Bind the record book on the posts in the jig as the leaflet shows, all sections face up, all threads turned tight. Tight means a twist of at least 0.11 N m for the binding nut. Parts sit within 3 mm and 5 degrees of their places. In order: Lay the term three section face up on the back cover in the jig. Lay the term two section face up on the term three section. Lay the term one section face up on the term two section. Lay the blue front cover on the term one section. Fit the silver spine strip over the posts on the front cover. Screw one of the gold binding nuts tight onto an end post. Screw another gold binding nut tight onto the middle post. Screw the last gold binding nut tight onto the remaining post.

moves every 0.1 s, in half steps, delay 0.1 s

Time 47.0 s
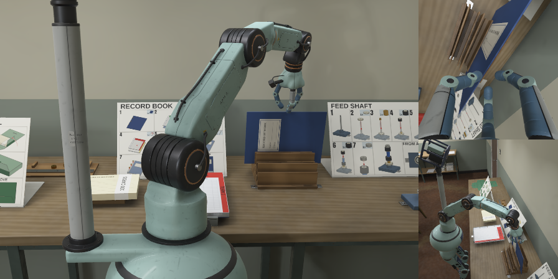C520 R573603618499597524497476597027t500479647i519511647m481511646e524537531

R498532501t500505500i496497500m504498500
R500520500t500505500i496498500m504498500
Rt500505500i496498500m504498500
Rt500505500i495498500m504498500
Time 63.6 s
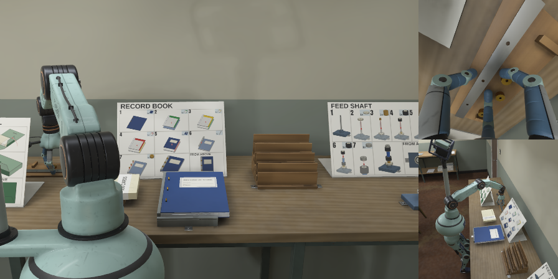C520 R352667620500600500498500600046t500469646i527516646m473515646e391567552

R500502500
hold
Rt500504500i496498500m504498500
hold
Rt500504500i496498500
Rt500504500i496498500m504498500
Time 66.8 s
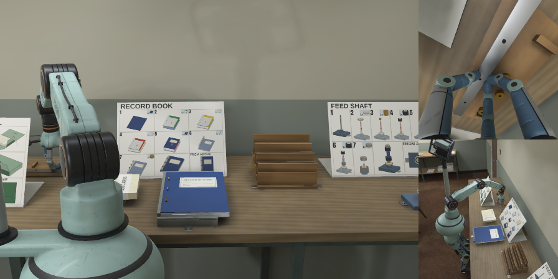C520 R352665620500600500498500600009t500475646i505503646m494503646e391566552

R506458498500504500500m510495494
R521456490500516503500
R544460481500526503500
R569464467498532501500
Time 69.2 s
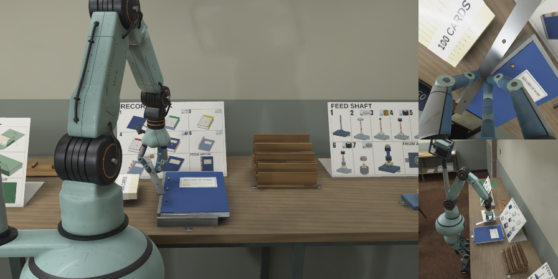C520 R460644569498600501596501527009t500475646i505503646m494503646e443513518

R574526479497530497500
R548524488497524497500
R525520495499518498500
hold
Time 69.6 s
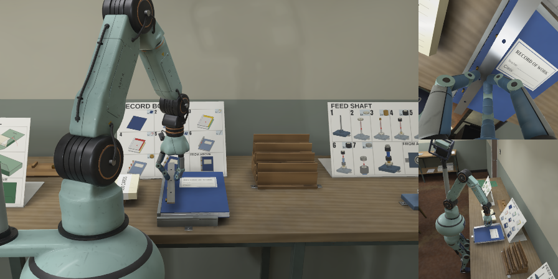C520 R474649565500600500600500507009t500475646i505503646m494503646e451515520

R503502500
hold
R500500500
hold
hold
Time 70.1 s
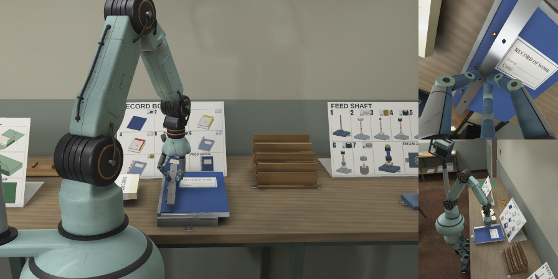C520 R474650565500600500600500505009t500475646i505503646m494503646e452516521

R487504503497502500500
R475510505492502499500
R477516504
R488518502
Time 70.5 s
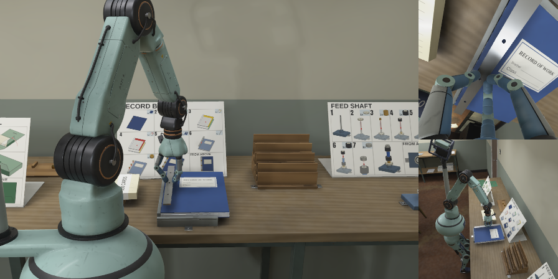C520 R471652566500600496600500504009t500475646i505502646m494503646e451517523

R497516500
R500514500
R500516500
R500516500
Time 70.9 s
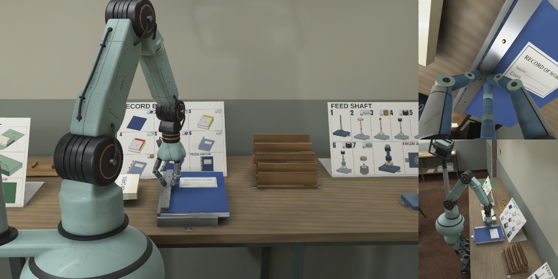C520 R470655566500600496600500504009t500475646i505503646m494503646e451519526

hold
R500508500
hold
Rt500507498
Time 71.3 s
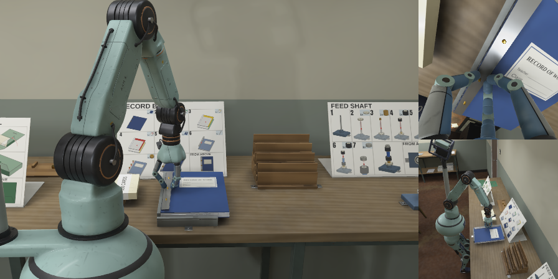C520 R470657566500600496600500504009t500475645i505503646m494503646e452520527

hold
hold
Rt500506498i493496495m507497495
R500500500t500503500i503502499m497502499
R500498500t500498501i515509501m486509501
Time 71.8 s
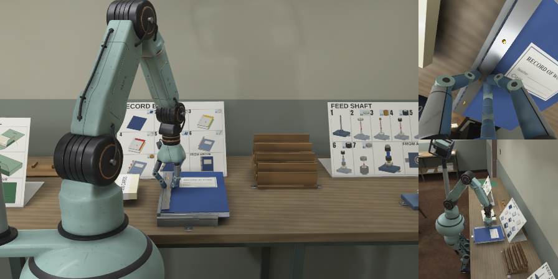C520 R470657566500600496600500504009t500475645i505503646m494503646e452520527

R500496500t500497501i518511501m482511501
R500486500t500495501
R500474500t500498501m492505501
R500460500t500499500
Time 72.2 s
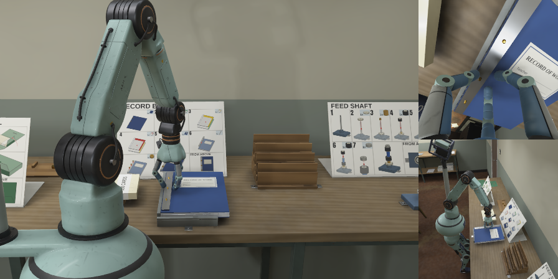C520 R470655566500600496600500504034t500473646i521512646m479512646e451519526

R500456500
R500458500
R500468500
R500482500
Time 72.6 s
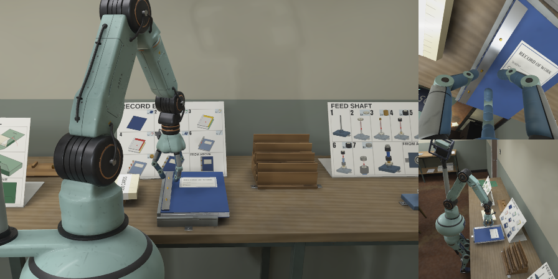C520 R470647566500600496600500504040t500472646i524514646m476514647e449515520

hold
hold
hold
Rt500497501i503501501m497501501
Rt500484504i514508504m486508503
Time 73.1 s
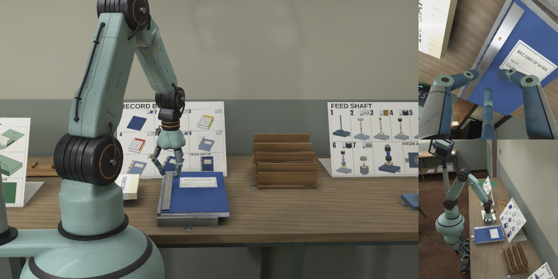C520 R470644566500600496600500504040t500472646i524514646m476514647e448514519

Rt500465505i530517505m470517504
Rt500457501i540523500m460523500
Rt500464496i534520496m466520496
Rt500479495
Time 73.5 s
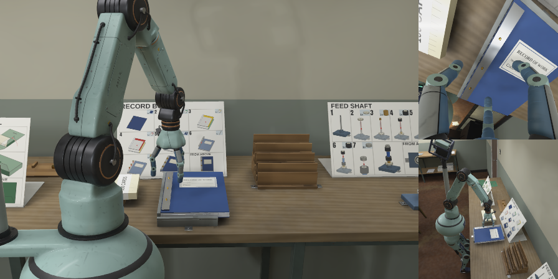C520 R470644566500600496600500504116t500433651i557533651m443533651e448514519

Rt500490497
hold
hold
hold
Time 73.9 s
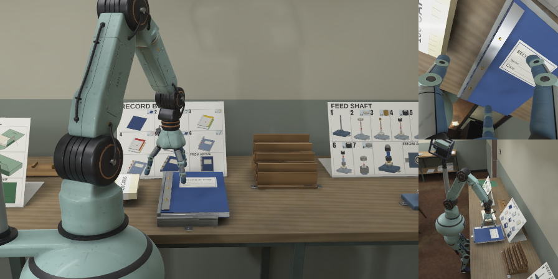C520 R470644566500600496600500504142t500418647i570541647m430541647e448514519

R500500500498454501500t500513500i490494500m511494500
R500500500498408504500
R500498500500392506500i491494500m510494500
R500498500501390504500t500506499i492495499m509494499
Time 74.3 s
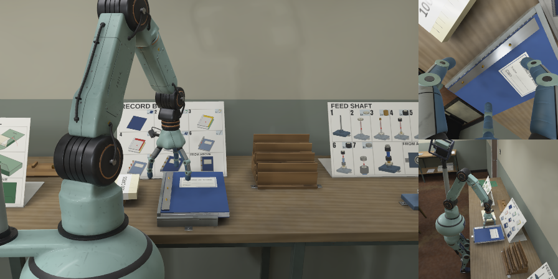C520 R470644566500600495589502545125t500430647i561535647m440535647e448514519

R500498500501388504500t500506500i491495500m510494500
R500500500500388503500t500506500i491495500m510494500
R500500500500388503500t500506500i490494500m511494500
R498498501498396504500t500507500i490494500m511494500
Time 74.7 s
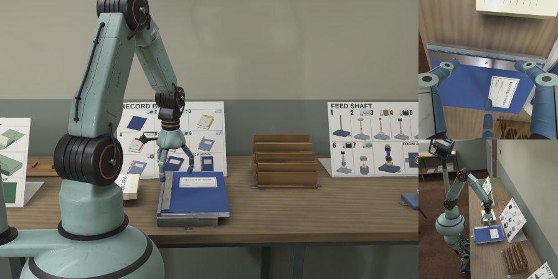C520 R470644566501600496525504597104t500437647i552530647m450529647e448514518

R487496506498430504500t500508500i490495500m510494500
R469494513496462501500t500508500i490494498m510494495
R440494525494474500500t500509500i490494494m510494491
R415498536494474500500t500509500i490494490m512493487
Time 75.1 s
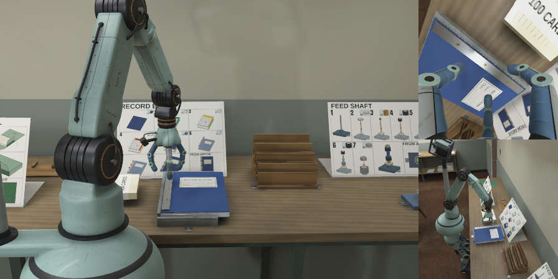C520 R466643568501600494479506597078t500446647i539523646m463521644e446514519

R402500539494474502500t500509499i489494488m504498494
R399502541494474502500t500512493i496498494m503498494
R400504540496476501500t500512489i496498495m502499497
R399504541496474501500t500512488m502499498
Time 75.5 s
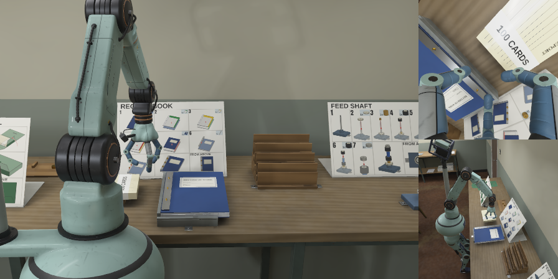C520 R445643576503599490460511591055t500460643i528516635m472516634e438516524

R398504544497474503500t500510496i493496495m507496497
R400506546495474504500t500499502i500500499m501500500
R401508547495472504500t500499499m499500500
R404510550497472503500t500502497i497498499m503498498
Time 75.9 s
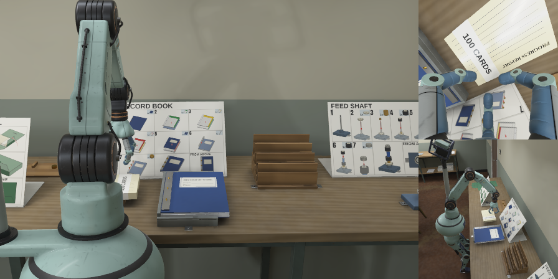C520 R423644585504599487443513581044t500468637i525514631m476514632e429520531

R405510552500472503500t500510495i488493494m511493494
R408512555500472503500t500501498i501501501m499501501
R410514558500470503500m495503503
R413518561501470504500
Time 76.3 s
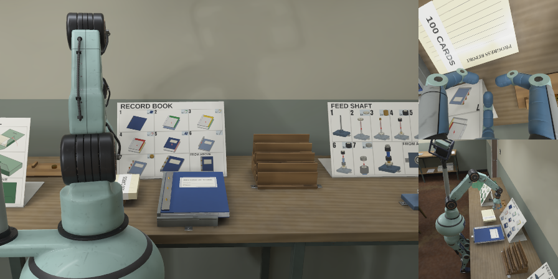C520 R403647597506599486427514567035t500472633i521512630m479512630e418529539

R415518564504472505500
R418520564505472506500
R417522566508472506500
R419524566508472506500
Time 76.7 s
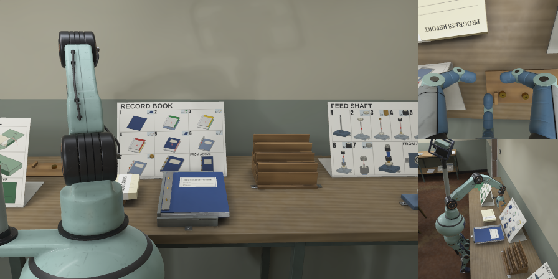C520 R384651610506599489414511549046t500469633i526516633m474515633e408542547

R422526569509472508500
R424530567511470507500
R430532562511470507500
R437534553509472508500
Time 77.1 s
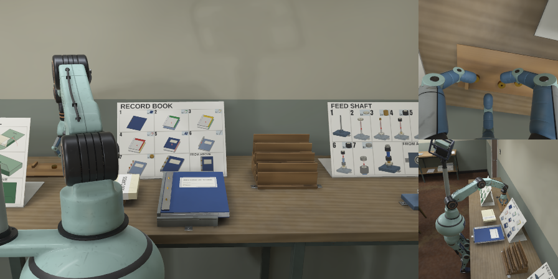C520 R366657624504600496405505529046t500469633i527516633m473515633e399559553

R459530538508478506500
R478524521505484503500
R494514508503490503500
R500506503
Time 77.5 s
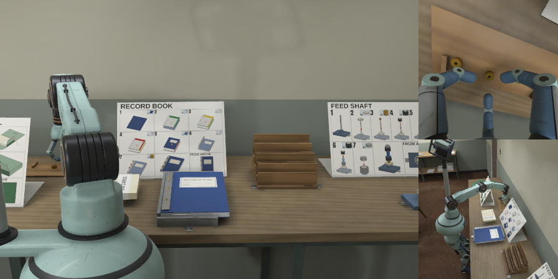C520 R358662631501600500401501515046t500469633i527516633m473515633e395575556

hold
hold
hold
R498514501500496500500t500503500i496497500m505497500
R497528503500492500500
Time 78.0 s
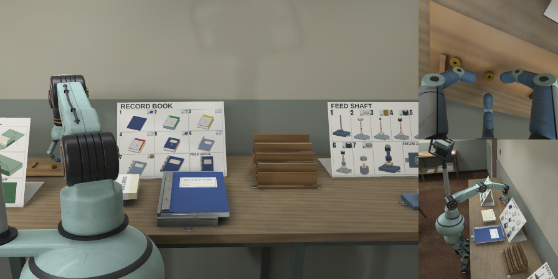C520 R358663631500600500401500514046t500469633i527516633m473515633e395575556

R498532501500494500500t500503500i496497500
R498526501500496500500t500506500i496498500m505497500
R500522500i496498500m505497500
R499518498i496498500
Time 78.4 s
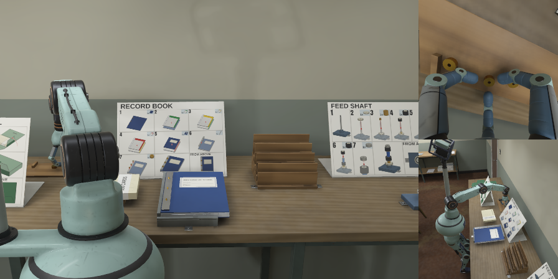C520 R358668632500600500400500509035t500473633i522513633m479512633e394580557

R500510500t500503500i496498500m505497500
R500504500t500503500i496498500m505498500
Rt500503500i496498500m504498500
Rt500504500i496497500m504498500
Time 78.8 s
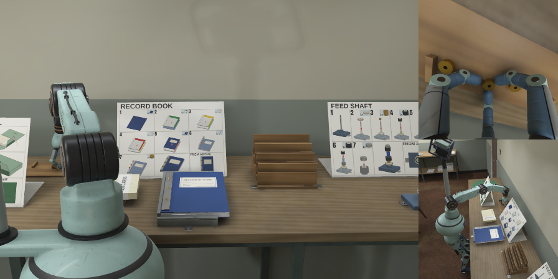C520 R358671632500600500400500509024t500478632i518510633m484509632e394581557

Rt500504500i496497500m504498500
Rt500504500i500500501m500500501
Rt500504500i501501500m499501500
Rt500500499i498499499m502499499
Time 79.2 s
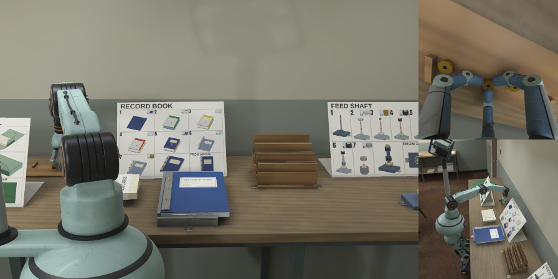C520 R358671632500600500400500509017t500483632i515508633m487507633e394581557

Rt500502499i494497497m506497497
R500498500t500503497i491495494m509495494
R500490500t500505497i490495494m510495494
R502474499500496500500m509496495
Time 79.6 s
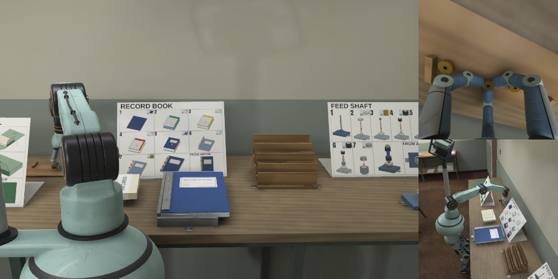C520 R358670632500600500400500509014t500484632i514507632m488506632e394581557

R508462494500492500500
R527454480498484501500
R548454464495476504500
R566456454494474502500
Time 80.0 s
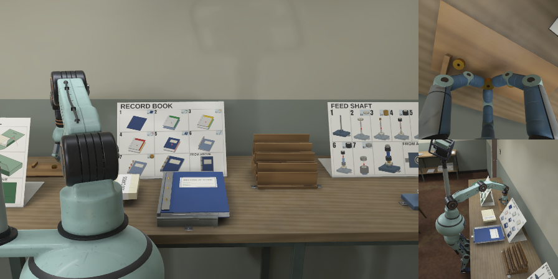C520 R362662629499600499400499500014t500484632i514507632m488506632e396571556

R577462448493474501500
R578468444493474501500
R584472444494474500500
R585476446494474500500
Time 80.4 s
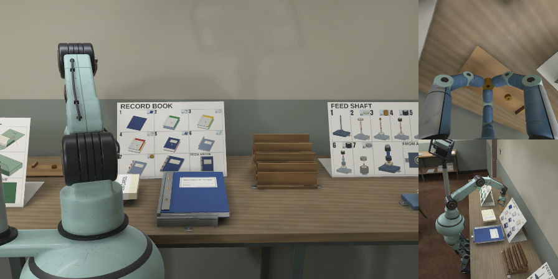C520 R378655617498600495402497481014t500484632i514507632m488506632e405550551

R587478448496474501500
R588482452497474500500
R590486455500474500500
R593490455500474500500
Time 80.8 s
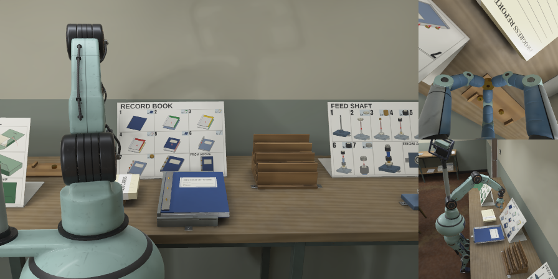C520 R397650606499600493408496462014t500484632i514507632m488506632e415536545

R596494458500474500500
R595498464500476500500
R597498465503476500500
R598500467503476500500
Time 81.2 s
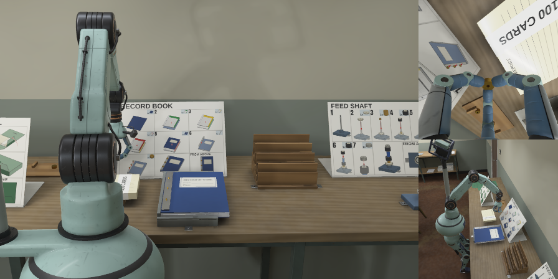C520 R418649598498600494417495445014t500484632i514507632m488506632e425528539

R599502468502476499500
R598504470503476497500
R598504470504476499500
R599506468504478499500
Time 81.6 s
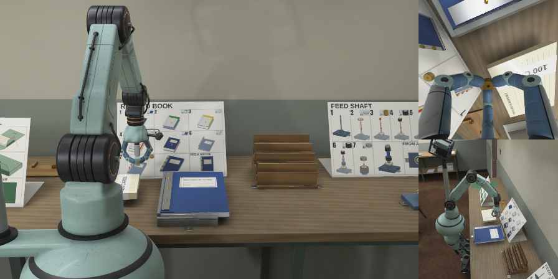C520 R439650591499600496428497431014t500484632i514507632m488506632e435524535

R598506470503478497500i492496495m510497494
R590508471503476497500
R577510474503478497500
R554510480502482499500
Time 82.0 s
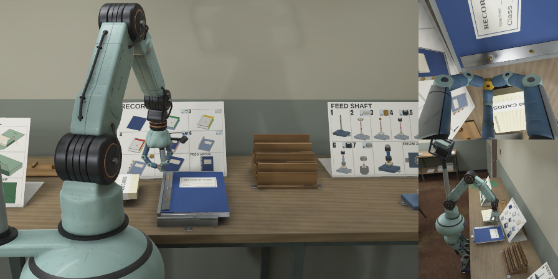C520 R460651585500600499441499419014t500484632i514507632m488506632e444522532

R531508490502486499500
R512506495502492499500
R502502499
hold
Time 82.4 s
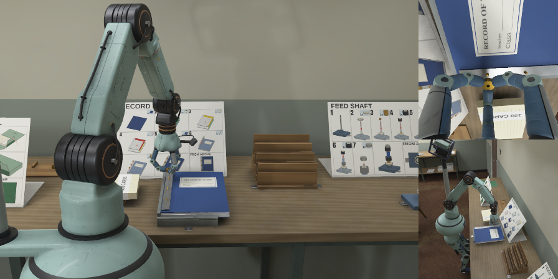C520 R466653583500600500448500414014t500484632i514507632m488506632e448522531

hold
hold
R500516503500496500500
R500532503500492500500
R500532503500494500500
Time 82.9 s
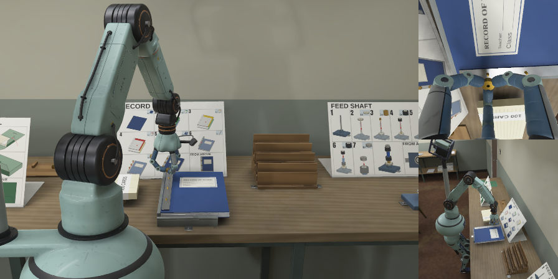C520 R465654583500600500449500414014t500484632i514507632m488506632e449523532

R500522500
R500514500500504500500
R500508500500512500500
R500502500500516500500i491496495m509497494
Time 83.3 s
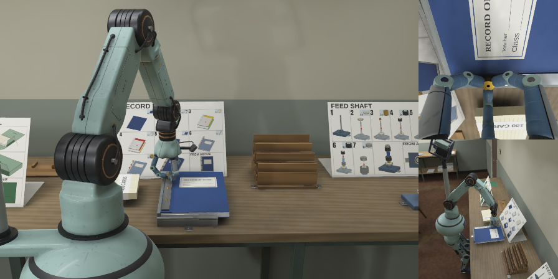C520 R465659583500600500451500413014t500484631i514507632m489506632e450526535

R500502500500526500500
R500502500500558500500
R500502500500590500500
R500502500500606500500
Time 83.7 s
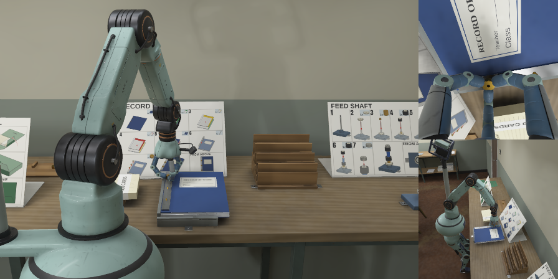C520 R465659584500600500430500428014t500484631i515507632m489507632e450526535

R500502500500610500500
R500502500500610500500
R500502500498610501500
R500502500500610503500
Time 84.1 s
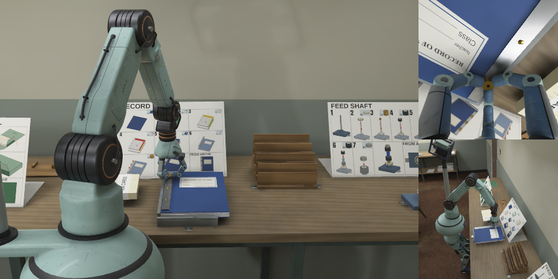C520 R466660584501600500400501500014t500484631i514507632m489507632e449526535

R500502500501610502500
R500502500500610500500
R500502500498610501500
R500502500498610501500
